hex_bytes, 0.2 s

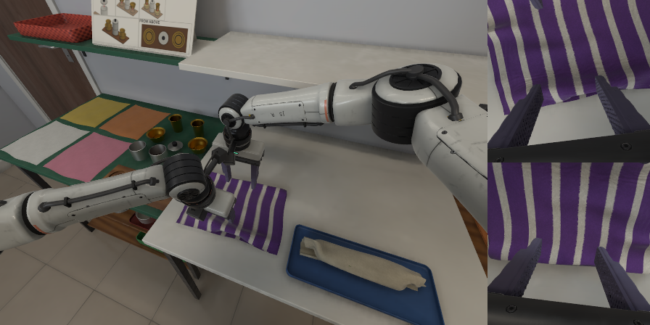R -8 500 420, 4 100 7, -94 1 34, 74. L -71 499 304, 10 95 31, 93 2 -36, 73. Base. Head -10 45. Camera 1374, 0 71 71, 100 0 0

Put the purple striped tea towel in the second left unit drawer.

7EC86C8027F980C73574980186A7FB81580E72C739800800800800800
